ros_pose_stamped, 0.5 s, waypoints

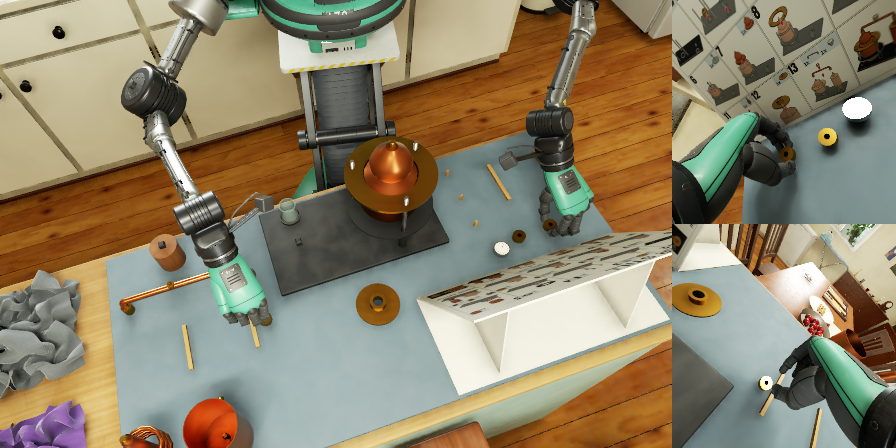R 645 -210 81, 1 0 -100, 92 39 0, 9, tips 15 30 125, 15 64 126, 7 43 75, -10 41 66, -21 39 59. L 512 382 30, 1 1 -100, -92 -39 -1, 17, tips 14 -30 124, 24 -62 126, 6 -62 125, -10 -40 60, -21 -40 55. Base. Camera 999 -45 929, -52 -1 -85, 9 99 -7
right_pose: {position: {x: 0.6455, y: -0.2098, z: 0.0812}, orientation: {x: 0.550, y: 0.835, z: 0.001, w: 0.003}}
right_gripper: {position: 0.0090}
right_thumb: {thumb_x: 0.0151, thumb_y: 0.0295, thumb_z: 0.1245}
right_index: {index_x: 0.0152, index_y: 0.0638, index_z: 0.1258}
right_middle: {middle_x: 0.0066, middle_y: 0.0432, middle_z: 0.0746}
right_ring: {ring_x: -0.0097, ring_y: 0.0405, ring_z: 0.0657}
right_little: {little_x: -0.0214, little_y: 0.0392, little_z: 0.0595}
left_pose: {position: {x: 0.5125, y: 0.3823, z: 0.0305}, orientation: {x: -0.832, y: 0.554, z: 0.000, w: 0.006}}
left_gripper: {position: 0.0174}
left_thumb: {thumb_x: 0.0142, thumb_y: -0.0296, thumb_z: 0.1243}
left_index: {index_x: 0.0236, index_y: -0.0616, index_z: 0.1258}
left_middle: {middle_x: 0.0064, middle_y: -0.0624, middle_z: 0.1249}
left_ring: {ring_x: -0.0095, ring_y: -0.0403, ring_z: 0.0598}
left_little: {little_x: -0.0209, little_y: -0.0396, little_z: 0.0545}
base: {forward: 0.0000, left: 0.0000, turn_left: 0.000}

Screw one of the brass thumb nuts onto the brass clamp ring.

right_gripper: {position: 0.0093}
right_thumb: {thumb_x: 0.0147, thumb_y: 0.0291, thumb_z: 0.1248}
right_index: {index_x: 0.0150, index_y: 0.0640, index_z: 0.1258}
right_middle: {middle_x: 0.0066, middle_y: 0.0432, middle_z: 0.0748}
right_ring: {ring_x: -0.0097, ring_y: 0.0405, ring_z: 0.0658}
right_little: {little_x: -0.0212, little_y: 0.0394, little_z: 0.0587}
left_pose: {position: {x: 0.5105, y: 0.3774, z: 0.0499}, orientation: {x: -0.832, y: 0.554, z: 0.000, w: 0.006}}
left_gripper: {position: 0.0028}
left_thumb: {thumb_x: 0.0179, thumb_y: -0.0584, thumb_z: 0.1125}
left_index: {index_x: 0.0208, index_y: -0.0449, index_z: 0.1197}
left_middle: {middle_x: 0.0058, middle_y: -0.0494, middle_z: 0.1190}
left_ring: {ring_x: -0.0095, ring_y: -0.0413, ring_z: 0.0574}
left_little: {little_x: -0.0212, little_y: -0.0410, little_z: 0.0518}
base: {forward: -0.0002, left: 0.0001, turn_left: 0.000}
